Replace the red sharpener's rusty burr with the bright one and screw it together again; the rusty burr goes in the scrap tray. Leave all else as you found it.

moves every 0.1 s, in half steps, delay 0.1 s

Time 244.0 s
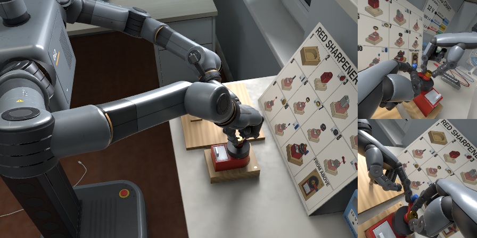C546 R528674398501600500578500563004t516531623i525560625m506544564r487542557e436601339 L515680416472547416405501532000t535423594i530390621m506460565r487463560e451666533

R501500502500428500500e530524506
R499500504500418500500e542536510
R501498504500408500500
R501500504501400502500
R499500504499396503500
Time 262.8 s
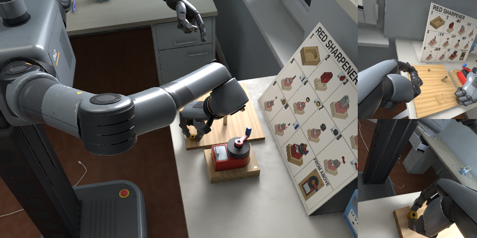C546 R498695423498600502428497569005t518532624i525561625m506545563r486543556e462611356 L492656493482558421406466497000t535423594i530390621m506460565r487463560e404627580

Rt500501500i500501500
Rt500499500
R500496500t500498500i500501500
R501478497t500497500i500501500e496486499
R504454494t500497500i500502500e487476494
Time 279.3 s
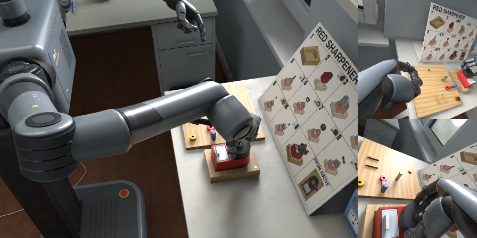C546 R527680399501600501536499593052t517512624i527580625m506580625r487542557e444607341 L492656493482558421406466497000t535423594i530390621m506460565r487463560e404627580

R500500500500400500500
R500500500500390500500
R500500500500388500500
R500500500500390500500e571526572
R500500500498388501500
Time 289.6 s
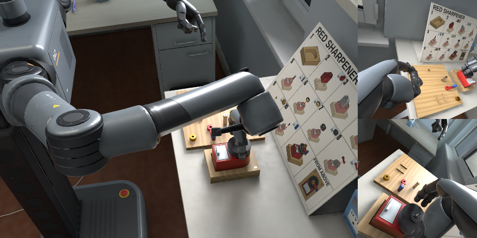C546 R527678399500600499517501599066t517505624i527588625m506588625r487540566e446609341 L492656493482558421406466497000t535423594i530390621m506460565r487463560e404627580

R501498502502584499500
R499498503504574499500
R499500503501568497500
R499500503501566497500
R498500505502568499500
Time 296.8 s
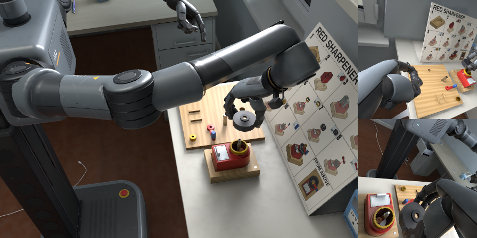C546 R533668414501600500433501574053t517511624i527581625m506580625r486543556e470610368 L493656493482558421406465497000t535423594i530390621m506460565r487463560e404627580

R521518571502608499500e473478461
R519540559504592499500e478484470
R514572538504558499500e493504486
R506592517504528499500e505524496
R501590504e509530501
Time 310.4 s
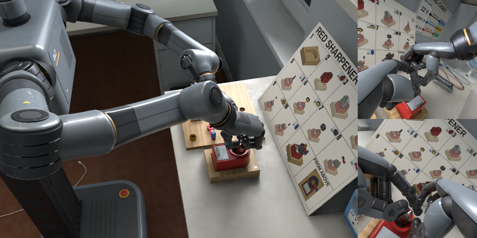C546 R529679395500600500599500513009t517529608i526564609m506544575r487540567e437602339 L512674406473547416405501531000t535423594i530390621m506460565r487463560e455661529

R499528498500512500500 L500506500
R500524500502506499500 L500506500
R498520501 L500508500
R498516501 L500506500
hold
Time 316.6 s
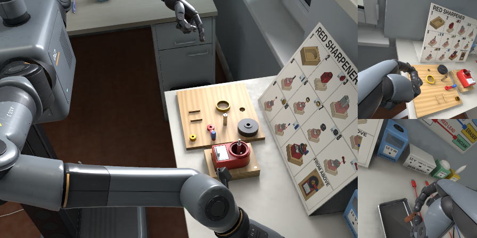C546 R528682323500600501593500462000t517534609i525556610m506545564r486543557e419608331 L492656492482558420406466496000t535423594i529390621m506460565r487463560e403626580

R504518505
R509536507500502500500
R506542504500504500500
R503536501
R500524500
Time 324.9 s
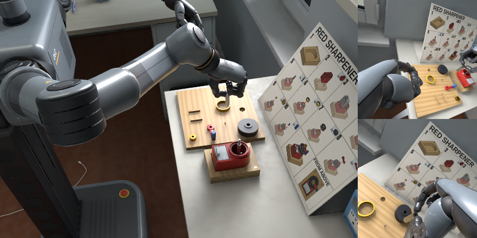C546 R525663423501600501599499510000t516533608i525555609m506544567r487542560e446599345 L491656493482558420406466496000t535423594i529390621m506460565r487463560e403624580

R523498381500492500500t503512494i499489493m500500498r500500498
R520502386500492500500
R515514412498494501500
R508534450498496501500t503513494m500501498r500501499
R502546482
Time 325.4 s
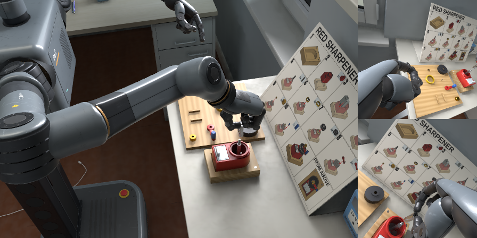C546 R529665394500600501599500517000t516533608i525555609m506544565r487542557e433603336 L491656492482558420406466496000t535423594i529390621m506460565r487463560e403625580

R502546499
R499534504
hold
R498502501
hold
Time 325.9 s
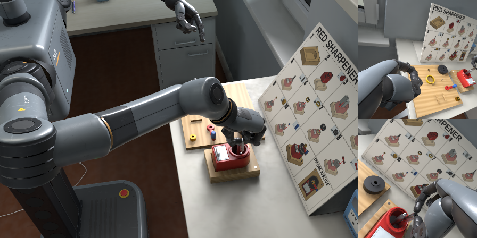C546 R529673394500600500598500518001t516533608i525555609m506545563r486543557e434605336 L492656492482558420406466496000t535423594i529390621m506460565r487463560e403624580

hold
R501506504496500506500
R505510507491500510500
R505510507492500507500
R501512504e512494509
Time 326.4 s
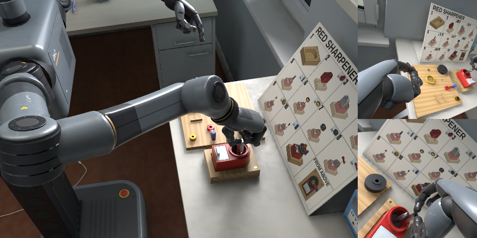C546 R530675394496600497598505518001t516533608i525555609m506545563r486543557e438604338 L492656492482558420406466496000t535423594i529390621m506460565r487463560e403624580

R500510500
R500508500
R498508501
R500508500t504513493i499488492
hold
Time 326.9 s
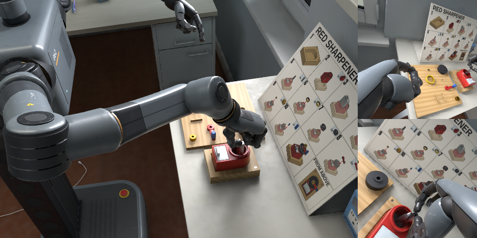C546 R530677395495600496598505518000t516533608i525555609m506545563r486543557e439604339 L492656492482558420406466496000t535423594i529390621m506460565r487463560e403625580

hold
hold
R500510500
R500522500
R500528500
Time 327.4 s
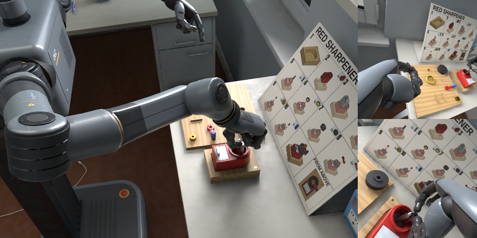C546 R530679395495600496598505517001t516533608i525555609m506545563r486543557e440605339 L491656492482558420406466496000t535423594i529390621m506460565r487463560e403625580

R499526498
R497520499
R498512501
R500508500
R500510500
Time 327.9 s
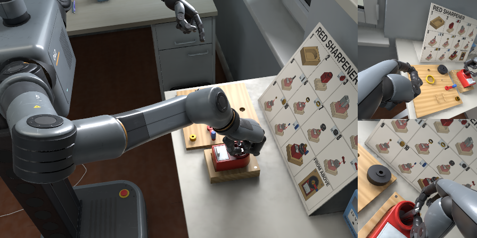C546 R530685394496600496598505518001t516533608i525555609m506545563r486543557e441606339 L491656492482558420406466496000t535423594i529390621m506460565r487463560e403624580

hold
hold
hold
R498504501
R498500501t505513494
R500494500
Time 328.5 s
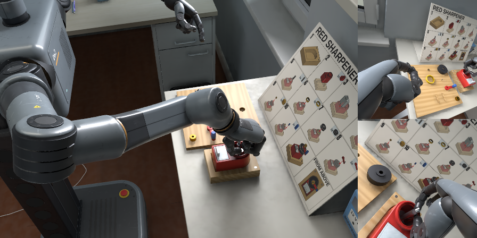C546 R530685395495600496598505517001t516533608i525555609m506545563r486543557e441606339 L492656492482558420406466496000t535423594i529390621m506460565r487463560e403625580

R499490498
hold
hold
hold
hold
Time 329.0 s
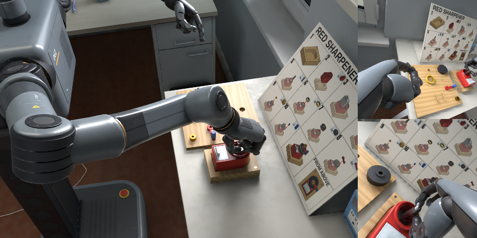C546 R530683394495600496598505517001t518533608i525555609m506545563r486543557e440606339 L492656492482558420406466496000t535423594i529390621m506460565r487463560e403625580

R500504500
R500508500
R500508500
hold
hold
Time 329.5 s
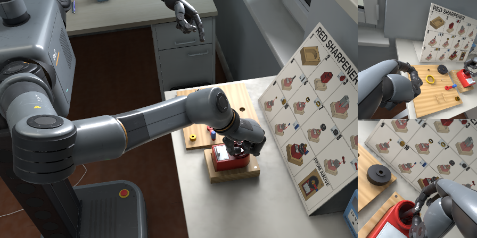C546 R530685394495600496598505518001t518532608i525555609m506545563r486543557e441606339 L491656492482558420406466496000t535423594i529390621m506460565r487463560e403624580

Rt501507497i499494496
Rt500501500i500499500
R500502500500498500500t500499500i500501500
Rt500498500i500502500
R500502500t500497500i500503500
R500498500t500496500i500504500
R500486500t500494500i501508500m500499504r500499504
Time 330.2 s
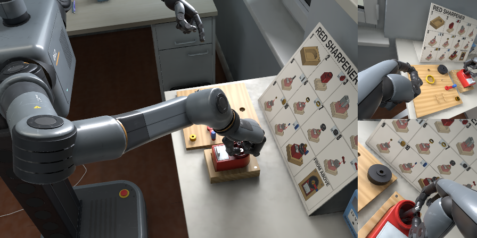C546 R530685394495600496598505518006t518529608i525558609m506545563r486543557e441606339 L492656492482558420406466496000t535423594i529390621m506460565r487463560e403625580

R501472497500502500500t500497500m500498507r500499505
R502454495t499501500m500498507r500499505
R503438497m500500506r500499505
R500434513m500501505r500499504
R497440537500498500500r500499503e504478511
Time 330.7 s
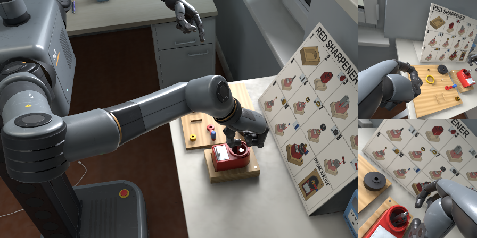C546 R530672395495600496598505518009t517528608i526564609m506544573r487541565e438604338 L491656492482558420406466496000t535423594i529390621m506460565r487463560e403625580

R489464576502494499500r500499502e525480523
R484488610503494497500e544484533
R481500624503494497500r500500501
R481502624503494497500
R481502624503494497500
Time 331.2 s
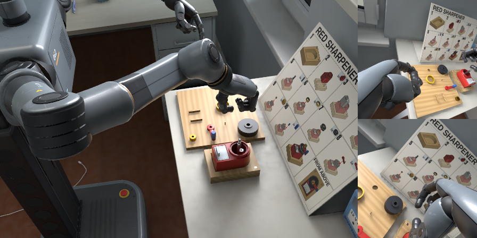C546 R527667423498600498597502523009t517529608i526565609m506544575r487540567e449599348 L492656493482558420406466496000t535423594i529390621m506460565r487463560e403625580

R480502622503494497500e559490562
R482510615505494496500e554492566
R485524599504494499500
R490546565502496499500
R494564532502498499500
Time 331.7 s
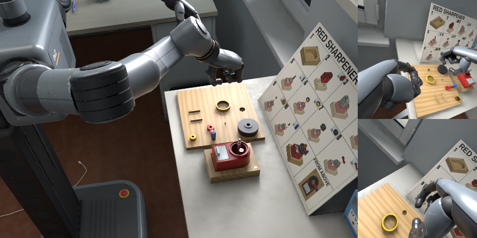C546 R523673451500600500596500528009t517529608i526565609m506544575r487540567e464600364 L491656493483558420406466496000t535423594i529390621m506460565r487463560e403625580

R498572507
R499568498e515530505
R500542500
R500514500
hold
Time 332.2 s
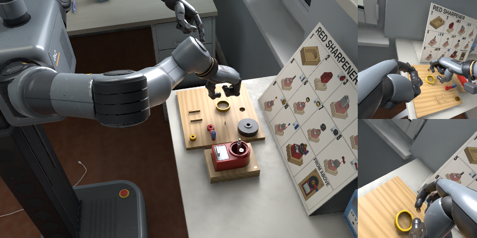C546 R524686452500600500596500528009t517529608i526565609m506544575r487540567e468606366 L492656492482558420406466496000t535423594i529390621m506460565r487463560e403625580

hold
hold
Rt500497503i500504505m500500504
Rt499486512i501517514m500505523
Rt499472515i503532514m500529543
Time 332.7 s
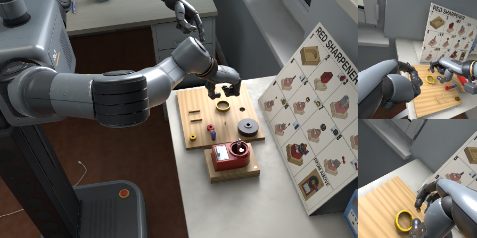C546 R523686452500600501596500528017t517524613i526572617m506544583r487540567e468606366 L492656492482558420406466496000t535423594i529390621m506460565r487463560e403625580

Rt500467510i503531507m500554542
Rt501474502i502522500m500551524
Rt501486498m500535505
Rm500515499
hold
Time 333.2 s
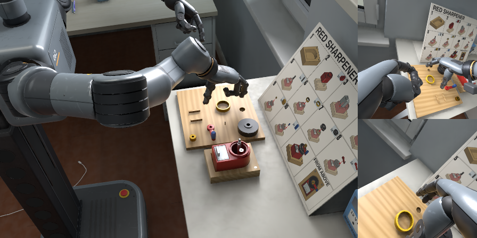C546 R523686452500600501596500528096t517488622i529606623m506605625r487540567e468606366 L492656492482558420406466496000t535423594i529390621m506460565r487463560e403625580

Rt500499500
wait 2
R500502500i500498501m500499500
R499516504t500505501i499490501m500493500
R499530509t500511502i499485501m500488500
R498532507t500512501i499488500m500487500
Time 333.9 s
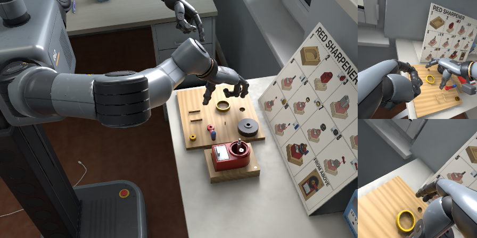C546 R523689453500600501596500528088t517493623i528595625m506600624r487540567e469608367 L491656492482558420406466496000t535423594i529390621m506460565r487463560e403625580

R499526503t500513500i499490499m500487500
R498524501t500511500i500495500m500488500
R500520500t500510500i499494500m500495500
R500512500t500504500i500495500m500495500
Rt500504500
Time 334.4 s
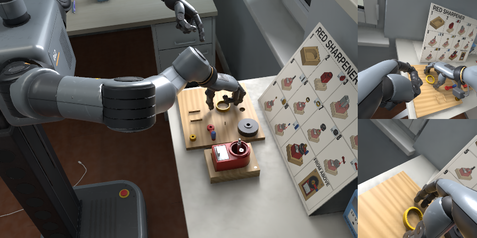C546 R523695453500600500596500528058t517509624i527583624m506585624r487540567e470612368 L492656492482558420406466496000t535423594i529390621m506460565r487463560e403625580

hold
Rt500509499i500496500m500495499r500500498
Rt500503500i500497500m500497500r500501500
Rt500504500i500495500m500496500r500500501
Rt500503500i500495500m500496500r500500501
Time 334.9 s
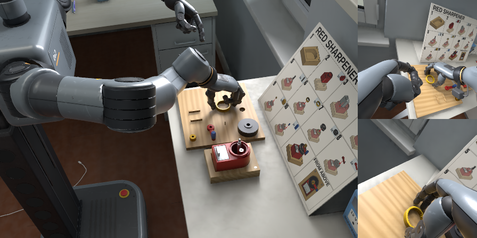C546 R523695453500600500596500528047t517515623i526578624m506579624r487541567e470612368 L492656492482558420406466496000t535423594i529390621m506460565r487463560e403625580

Rt500504500m500496500
Rt500504500i500496500m500496500
Rt500499500i500496500m500496500
Rt500502500i500499500m500500501
Rt500507499i500499500m500499500r500500498
Rt501513498i500497499m500497499r500500497
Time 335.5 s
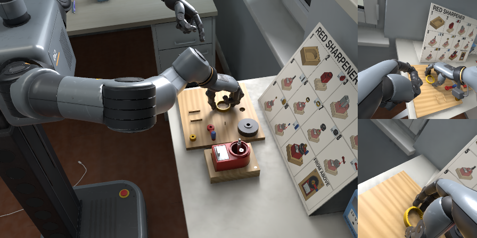C546 R523695453500600500596500528041t517517624i526574625m506575625r487540567e470612368 L492656492482558420406466496000t535423594i529390621m506460565r487463560e403625580

Ri500496499m500496498r500500497
R500496500t501512498i499493499m500493498r500500497
R500474500r500500497
R500448500m500494499r500500497e489468493
R500424500499500498500r500500497e482454492
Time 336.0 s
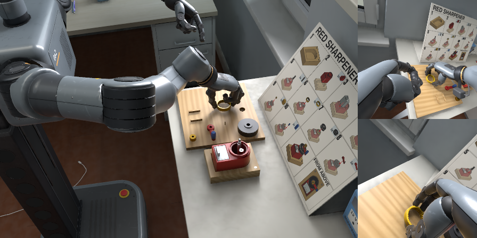C546 R523691453500600501596500528039t517519623i526574624m506575624r487540562e469609367 L492656492482558420406466496000t535423594i529390621m506460565r487463560e403625580

R499408498e477450489
R500404483500494500500r500501497e468454476
R503410463500488500500e457460458
R508442427500480500500e443478438
R511474394500472500500r500501499
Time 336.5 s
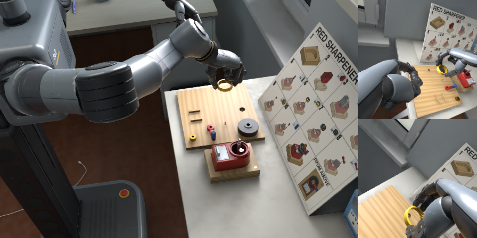C546 R524668448502600501594498534039t517519623i526574624m506575624r487541558e459598358 L492656493482558420406466496000t535423594i529390621m506460565r487463560e403625580

R513494376501468502500
R514500374499466503500
R513502376498466501500
R512502381499466498500
R512506392499468498500
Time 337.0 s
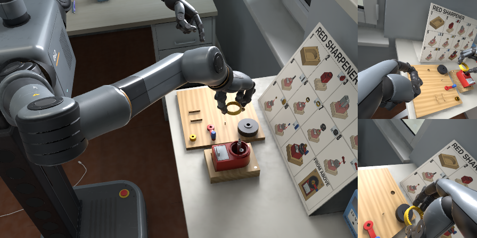C546 R526667415501600501579499561039t517519623i526574624m506575624r487542557e439602340 L492656492482558420406466496000t535423594i529390621m506460565r487463560e403625580

R510514409498474501500e476504485
R506524447498484501500
R502530482
R500522500
hold
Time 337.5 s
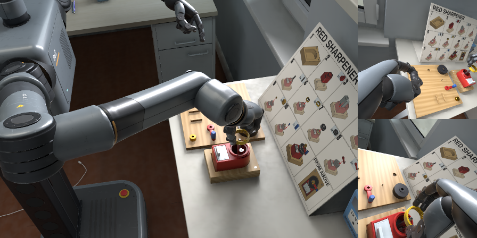C546 R527672399501600501569498573039t517519623i526574624m506575624r487542557e436603338 L492656492482558420406466496000t535423594i529390621m506460565r487463560e403625580

hold
hold
R498512501
R498524501
R497526499501500502500
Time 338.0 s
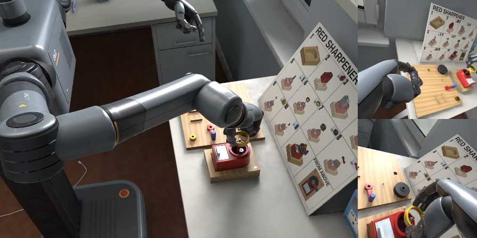C546 R527674399501600501569499573039t517519623i526574624m506575624r487542557e437604338 L491656492482558420406466496000t535423594i529390621m506460565r487463560e403625580

R499522498
R499518498
R500514500
R500514500
R500512500
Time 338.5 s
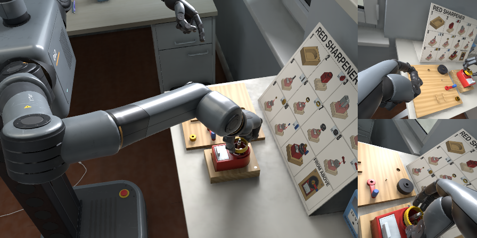C546 R527679399500600501569499573039t517519623i526574624m506575624r487542557e438605338 L492656492482558420406466496000t535423594i529390621m506460565r487463560e403625580

R498508501
hold
hold
R500500500
Rt501508499i500496499m500495499
Rt500503500i500498500m500498500
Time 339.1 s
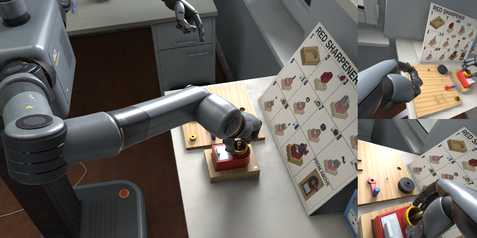C546 R527681399500600501569499573039t517519623i526574624m506575624r487542557e438605338 L492656492482558420406466496000t535423594i529390621m506460565r487463560e403625580

Rt500499500i500501500m500501500
R500500500500498500500t500499500m500502500
R500498500t500499500i500502500m500502500
R500482500500500500500t500498500i500503500m500503500
R500462500500502500500t500495500i501506500m500505500r500499501
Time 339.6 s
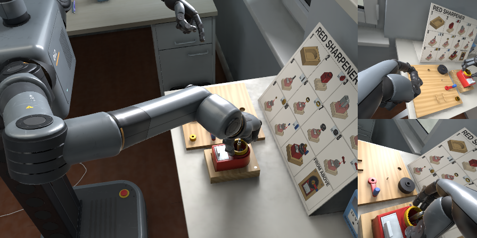C546 R527680399500600501568499573043t517517623i526576625m506577625r487542557e438605338 L492656492482558420406466496000t535423594i529390621m506460565r487463560e403625580

R500440500t500489500i501511500m500510500r500499505
R503428508500496500500t500489500i501511500m500510500r500499505
R514440539498474501500r500499506
R527464575498450501500r500499505e573484548
R538486599498434501500e597494569
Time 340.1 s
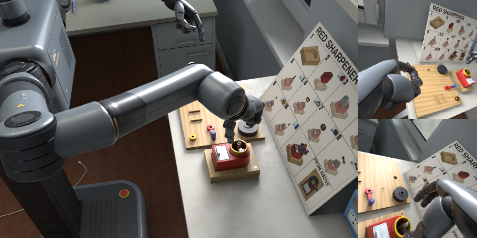C546 R528665404500600501558499581067t517505623i527589625m506588625r487540563e444602342 L491656492483558420406466496000t535423594i529390621m506460565r487463560e403624580

R541500607500430500500m500501500r500500502e604512581
R531524593500438500500
R523544570500452500500
R512558538500474500500
R505566513501490497500
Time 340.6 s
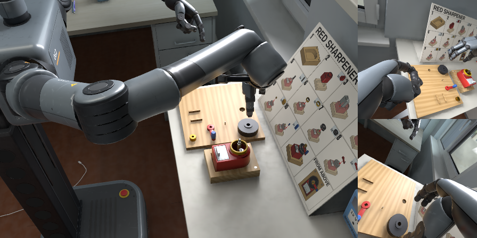C546 R538671428499600500508500600069t517504623i527589625m506589625r487540566e465609361 L492656493483558420406466496000t535423594i529390621m506460565r487463560e403624580

R501568502e510524505
R499562498e508518505
R499538498
hold
R500500500
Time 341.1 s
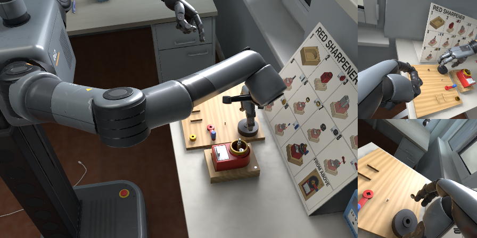C546 R538685429500600500506500600069t517504623i527589625m506589625r487540566e467613362 L492656492482558420406466496000t535423594i529390621m506460565r487463560e403625580

hold
R500502500
R499516498
R499530498
R499532498
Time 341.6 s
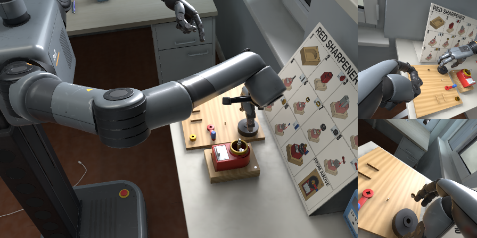C546 R538687428500600500506500600069t517504623i527589625m506589625r487540566e467615362 L492656492482558420406466496000t535423594i529390621m506460565r487463560e403625580

R499526498
R499522498
R500518500
R500512500
R500504500
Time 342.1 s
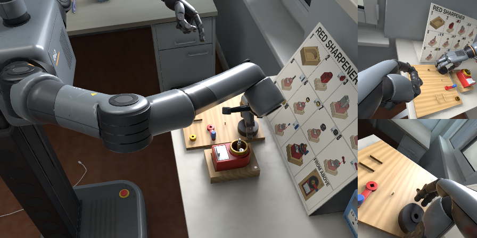C546 R538694428500600500506500600069t517504623i527589625m506589625r487540566e468618362 L492656492482558420406466496000t535423594i529390621m506460565r487463560e403625580

hold
hold
Rt500506500i499495500m500495500
hold
Rt500505500i499495500m500495500
Rt500505500i499495500m500495500
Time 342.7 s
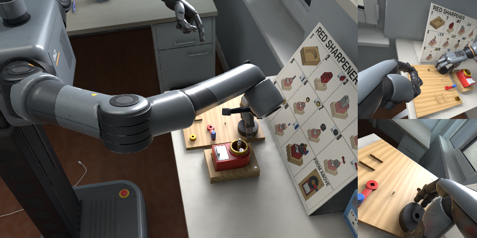C546 R538694428501600500506500600060t517509623i527585625m506585625r487540566e468618362 L492656492482558420406466496000t535423594i529390621m506460565r487463560e403625580

Ri500495500m500495500
Rt500499500i500499500m500495500
Rt500503500i500499500m500499500
Rt501510500i500497500m500498500r500500498
Rt501516499i500494500m500496499r500500497
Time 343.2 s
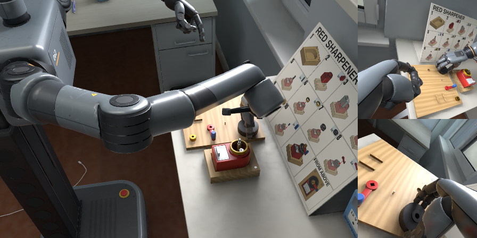C546 R538694428501600500506500600055t517510624i527582625m506581625r487540566e468618362 L492656492482558420406466496000t535423594i529390621m506460565r487463560e403625580

Rt501514499m500495499r500500497
R500486500t501514498i499492499m500493498r500500497
R500464500r500500497
R500438500t501513499r500500497e492470496
R497416499r500500497e487460494
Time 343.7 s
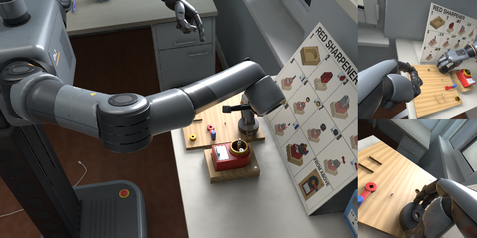C546 R538689428500600500506500600053t517512623i527581625m506581624r487540561e467615361 L492656492482558420406466496000t535423594i529390621m506460565r487463560e403625580

R497404497500496500500e490462497
R497402492501488502500r500501498e489468500
R493418475499464503500
R485448452498430501500
R479476435500406500500r500501499e524516532
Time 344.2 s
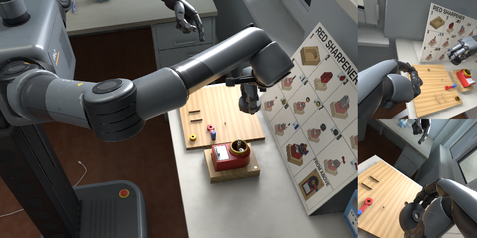C546 R536665424501600500486500599053t517512624i527581624m506581624r487541558e466609362 L491656493483558420406466496000t535423594i529390621m506460565r487463560e403625580

R477494430501394502500e526518542
R475502430498392501500e525518540
R475506430498392501500e520516533
R476506434498400501500e511508519
R480512444498414501500e504492511
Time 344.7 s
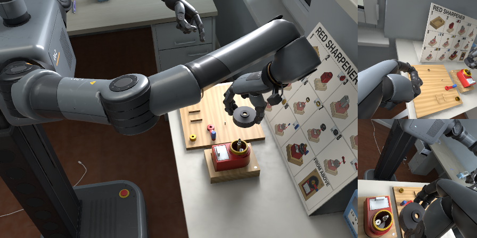C546 R529664406502600502411501545053t517512624i527581624m506581624r487542557e471613369 L492656493482558420406466496000t535423594i529390621m506460565r487463560e403625580

R486522461496440501500e501486508
R493530481496470501500e502496506
R496528495e503504503
R500516500
R500504500
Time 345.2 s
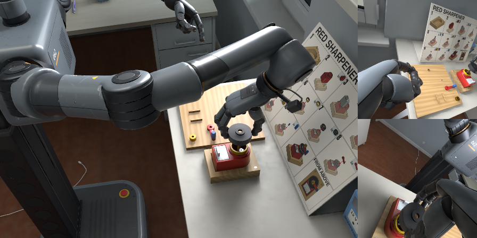C546 R527669399501600501400501510053t517512624i527581624m506581624r487542557e471611370 L492656492482558420406466496000t535423594i529390621m506460565r487463560e403625580

hold
hold
R500512500498500501500
R500524500496500499500
R498526501
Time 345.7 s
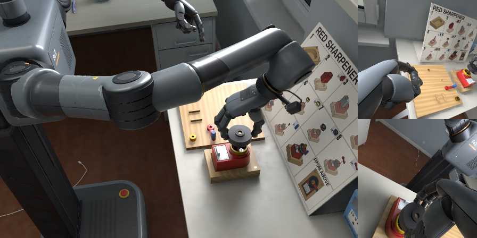C546 R527671399501600499400501510053t517512624i527581624m506581624r487542557e472613371 L491656492483558420406466496000t535423594i529390621m506460565r487463560e403625580

R498522501
R499520498
R500518500
R500514500
R500514500
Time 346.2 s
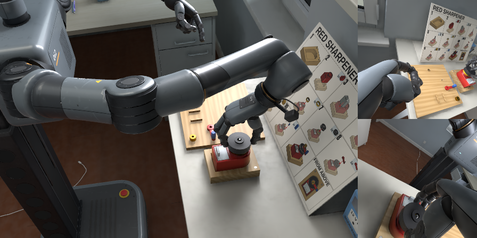C546 R527677399501600498400501510053t517512624i527581624m506581624r487542557e472615371 L492656492482558420406466496000t535423594i529390621m506460565r487463560e403625580

R500514500
R498512501
R500508500
R500502500
hold
